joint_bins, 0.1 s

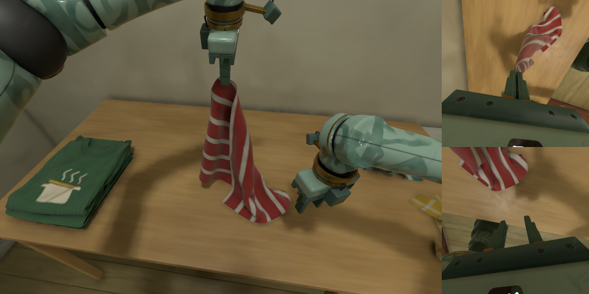R joints 81 44 -83 122 117 -114 89, 385 -161 994, 1 0 -100, 44 -90 0, 37. L joints 112 13 -86 71 132 -119 8, 565 61 1201, 21 0 -98, -98 -1 -21, 2. Torso joints 369. Base. Head 8 45. Camera 136 12 1408, 70 10 -71, 14 -99 0

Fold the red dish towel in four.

125 120 126 129 124 126 145 86 120 129 129 126 115 135 121 7 128 128 128 128 128 128
